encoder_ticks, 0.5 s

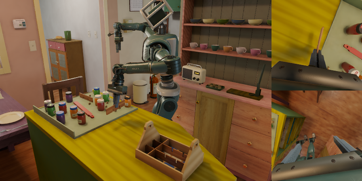R joints 138 62 -123 110 -67 94 -138, 399 -310 302, 0 0 -100, 0 -100 0, 110. L joints 91 108 -100 125 72 -79 79, 285 495 119, 11 18 -98, 86 -50 0, 3. Torso joints 475. Base. Camera 54 1612 624, 9 -93 -34, -100 -10 -1
3622,2755,650,3294,1289,3115,475,110,3079,3276,906,3473,2872,1144,2952,3,475,0,0,2048

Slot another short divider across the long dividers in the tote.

3621,2755,650,3294,1288,3114,475,110,3076,3458,983,3381,2943,1138,2648,0,475,0,0,2048
